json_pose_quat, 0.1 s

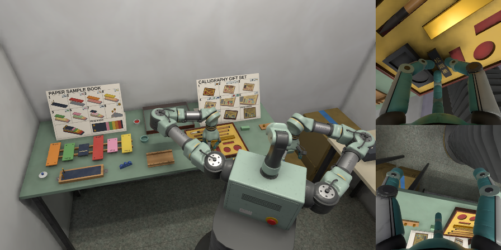R 371 -80 110, 0 0 -100, -32 95 0, 142, tips 0 -82 147, 71 41 147, -71 41 147. L 353 318 31, -4 -6 -100, 58 -81 3, 22, tips 0 23 147, 13 -10 144, -15 -10 145. Base. Camera -673 73 1159, 69 26 -67, 37 -93 1
{"right": {"position": [0.371, -0.080, 0.110], "rotation": [0.000, 0.162, -0.987, 0.000], "gripper": 0.142, "thumb": [0.000, -0.082, 0.147], "index": [0.071, 0.041, 0.147], "middle": [-0.071, 0.041, 0.147]}, "left": {"position": [0.353, 0.318, 0.031], "rotation": [0.024, 0.952, 0.304, -0.029], "gripper": 0.022, "thumb": [0.000, 0.023, 0.147], "index": [0.013, -0.010, 0.144], "middle": [-0.015, -0.010, 0.145]}, "base": [0.000, 0.000, 0.000]}

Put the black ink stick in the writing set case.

{"right": {"position": [0.371, -0.080, 0.109]}, "left": {"gripper": 0.026, "thumb": [0.000, 0.024, 0.147], "index": [0.015, -0.011, 0.144], "middle": [-0.016, -0.011, 0.145]}}
